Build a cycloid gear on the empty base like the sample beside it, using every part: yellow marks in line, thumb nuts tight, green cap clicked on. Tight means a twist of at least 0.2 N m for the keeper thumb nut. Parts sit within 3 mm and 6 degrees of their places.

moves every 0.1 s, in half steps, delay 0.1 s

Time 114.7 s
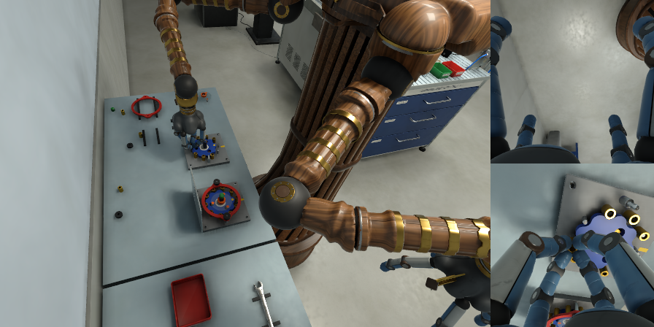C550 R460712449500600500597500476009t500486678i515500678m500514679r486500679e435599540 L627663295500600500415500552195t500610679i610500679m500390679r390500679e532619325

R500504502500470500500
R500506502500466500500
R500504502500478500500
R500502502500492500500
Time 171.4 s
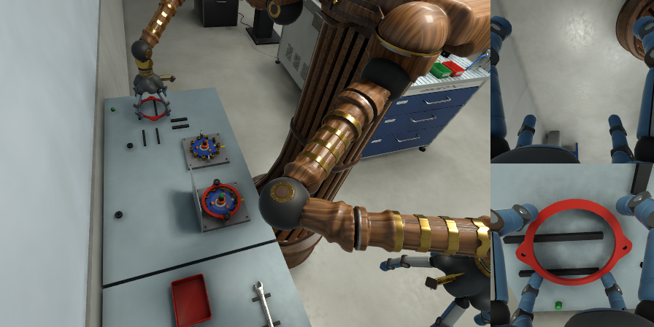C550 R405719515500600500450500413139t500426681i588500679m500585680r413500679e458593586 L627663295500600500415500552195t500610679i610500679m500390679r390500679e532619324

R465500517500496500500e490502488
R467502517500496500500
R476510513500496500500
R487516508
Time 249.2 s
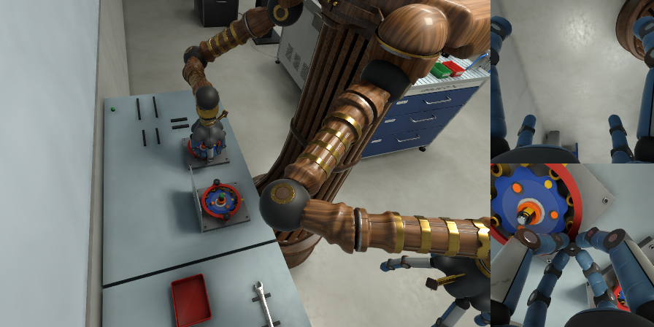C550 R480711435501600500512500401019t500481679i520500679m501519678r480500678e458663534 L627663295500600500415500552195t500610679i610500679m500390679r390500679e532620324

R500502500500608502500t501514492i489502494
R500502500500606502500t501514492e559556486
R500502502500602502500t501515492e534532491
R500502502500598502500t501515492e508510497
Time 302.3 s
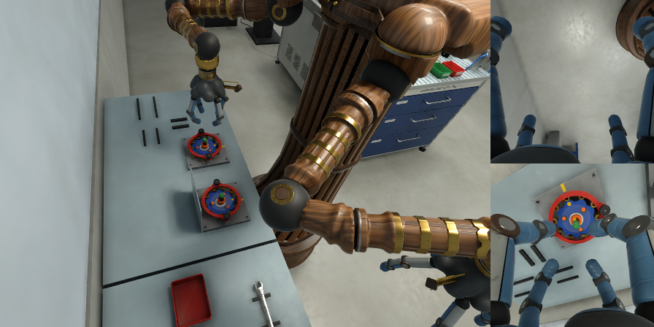C550 R478677455500600500423500436070t500455679i545500679m500545679r455500679e441617552 L627663295500600500415500552195t500610679i610500679m500390679r390500679e532620324

hold
hold
hold
hold
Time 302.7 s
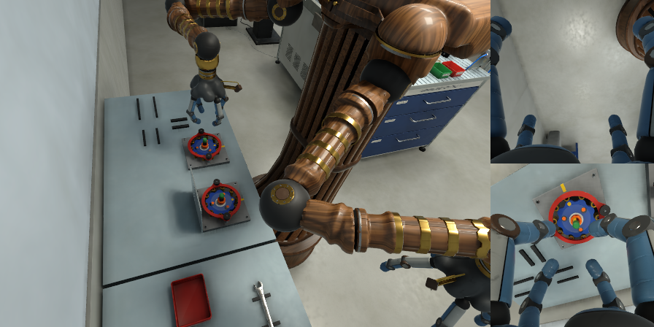C550 R478677455500600500423500436070t500455679i545500679m500545679r455500679e441617552 L627663295500600500415500552195t500610679i610500679m500390679r390500679e532620324

hold
hold
hold
hold
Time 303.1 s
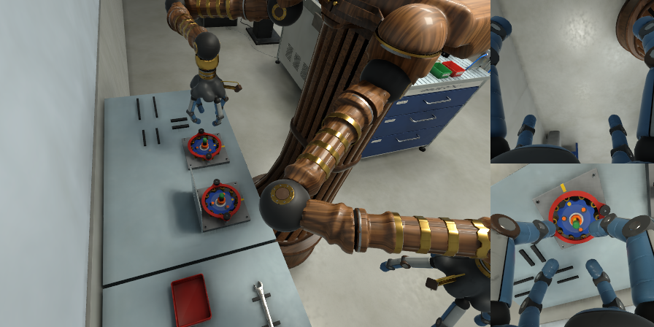C550 R478677455500600500423500436070t500455679i545500679m500545679r455500679e441617552 L627663295500600500415500552195t500610679i610500679m500390679r390500679e532620324

done
